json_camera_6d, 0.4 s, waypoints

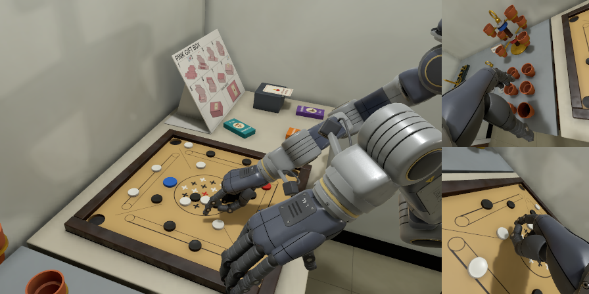R 26 161 822, -20 82 53, -98 -18 -9, 0, tips 33 78 95, 29 109 122, 5 41 64, -10 37 59, -22 37 54. L 68 167 460, -5 84 54, 99 -4 15, 96, tips 15 12 123, 21 -106 124, 4 -106 125, -13 -107 122, -28 -104 102. Base. Camera 614, 5 -84 -54
{"right": {"position": [0.026, 0.161, 0.822], "rotation": [-0.024, 0.540, -0.842, -0.980, -0.179, -0.086], "gripper": 0.000, "thumb": [0.033, 0.078, 0.095], "index": [0.029, 0.109, 0.122], "middle": [0.005, 0.041, 0.064], "ring": [-0.010, 0.037, 0.059], "little": [-0.022, 0.037, 0.054]}, "left": {"position": [0.068, 0.167, 0.460], "rotation": [-0.147, -0.542, 0.828, 0.988, -0.042, 0.148], "gripper": 0.096, "thumb": [0.015, 0.012, 0.123], "index": [0.021, -0.106, 0.124], "middle": [0.004, -0.106, 0.125], "ring": [-0.013, -0.107, 0.122], "little": [-0.028, -0.104, 0.102]}, "base": [0.000, 0.000, 0.000]}

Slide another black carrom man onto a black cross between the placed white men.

{"right": {"position": [0.001, 0.200, 0.760], "rotation": [-0.014, 0.541, -0.841, -0.982, -0.166, -0.091], "gripper": 0.000, "thumb": [0.033, 0.079, 0.094], "index": [0.028, 0.110, 0.121], "middle": [0.005, 0.040, 0.065], "ring": [-0.010, 0.037, 0.059], "little": [-0.022, 0.038, 0.055]}, "left": {"position": [0.069, 0.167, 0.460], "rotation": [-0.147, -0.542, 0.827, 0.988, -0.042, 0.148], "gripper": 0.096, "thumb": [0.015, 0.012, 0.123], "index": [0.021, -0.106, 0.124], "middle": [0.004, -0.106, 0.125], "ring": [-0.013, -0.107, 0.122], "little": [-0.028, -0.104, 0.102]}, "base": [-0.001, 0.000, 0.000]}
